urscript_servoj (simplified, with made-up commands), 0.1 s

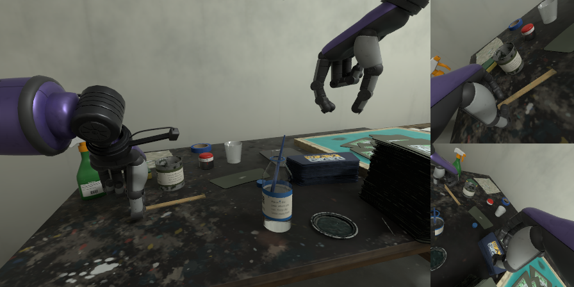R joints 71 5 -60 35 85 -65 -55, 968 -56 265, -1 0 -100, 30 95 -1, 50, tips 26 44 218, 41 120 220, 11 120 219, -17 70 116, -37 68 105. L joints 13 37 -48 107 -4 -94 100, 593 407 3, 1 1 -100, -61 -79 -1, 8, tips 29 -58 196, 30 -107 197, 11 -76 130, -17 -71 115, -38 -69 104. Torso joints 656. Camera 261 -113 338, 79 56 -26, 56 -82 -6
right: servoj([1.2380, 0.0947, -1.0456, 0.6084, 1.4894, -1.1379, -0.9540])
right: rq_move(180)
right: set_thumb([0.026, 0.044, 0.218])
right: set_index([0.041, 0.120, 0.220])
right: set_middle([0.011, 0.120, 0.219])
right: set_ring([-0.017, 0.070, 0.116])
right: set_little([-0.037, 0.068, 0.105])
left: servoj([0.2321, 0.6398, -0.8336, 1.8698, -0.0663, -1.6371, 1.7430])
left: rq_move(243)
left: set_thumb([0.029, -0.058, 0.196])
left: set_index([0.030, -0.107, 0.197])
left: set_middle([0.011, -0.076, 0.130])
left: set_ring([-0.017, -0.071, 0.115])
left: set_little([-0.038, -0.069, 0.104])
set_torso([0.656])

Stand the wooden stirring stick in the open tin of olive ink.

right: servoj([1.2394, 0.0930, -1.0449, 0.6054, 1.4902, -1.1382, -0.9563])
right: rq_move(179)
left: servoj([0.2315, 0.6373, -0.8349, 1.8623, -0.0581, -1.6326, 1.7393])
left: rq_move(249)
left: set_thumb([0.029, -0.061, 0.196])
left: set_index([0.030, -0.103, 0.198])
left: set_middle([0.010, -0.076, 0.129])
left: set_little([-0.038, -0.069, 0.103])
